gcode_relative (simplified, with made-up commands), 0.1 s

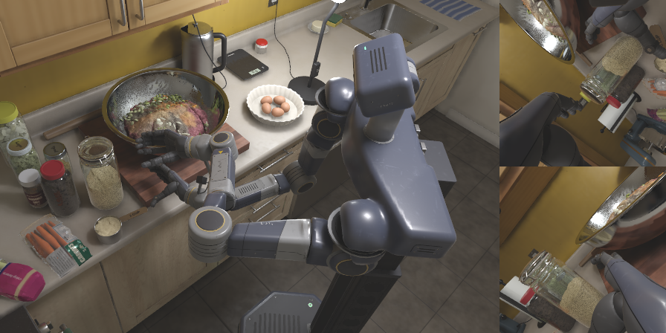R 615 -152 152, 97 25 -7, 25 -97 0, 96, tips 16 -36 106, 21 130 107, 4 130 108, -13 131 104, -30 124 84. L 600 -100 335, 92 39 -9, -33 85 40, 96, tips 15 12 123, 21 -106 124, 4 -106 125, -13 -107 122, -28 -104 102. Camera 348 710 1209, -4 -68 -73, -99 -5 9

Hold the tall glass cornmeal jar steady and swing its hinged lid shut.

T1 G91 G1 X-0.5 Y0.6 Z-0.5
